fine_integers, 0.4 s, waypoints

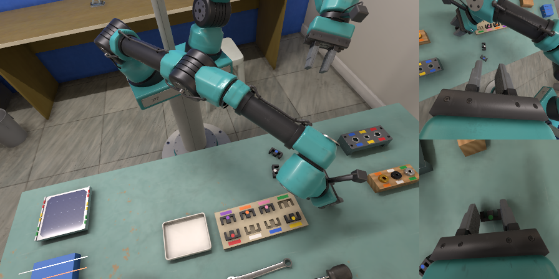R 855 150 31, 22 62 -75, 94 -34 0, 41. L 623 214 290, 43 -60 -67, -68 -71 19, 28. Camera 953 -221 663, -56 20 -80, 45 89 -9
85479,14952,3149,-21384,-15028,-8023,4127,62312,21416,29013,23725,-8401,9169,2788

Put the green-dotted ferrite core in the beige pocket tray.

85280,14177,5663,-21372,-14226,-8554,3129,62304,21423,29011,23726,-8401,9168,2789
